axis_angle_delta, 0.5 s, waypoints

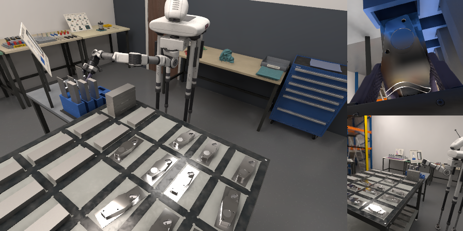R 657 -564 140, 69 -18 -70, 26 97 0, 68. Base. Camera 1751 502 820, -78 -23 -58, -32 94 6

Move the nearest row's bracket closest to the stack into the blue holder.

position: 0.2 0.0 -3.9; rotation: -0.54 -0.83 0.12 0.5; gripper: 5.8
base: 0.1 0.0 0.0
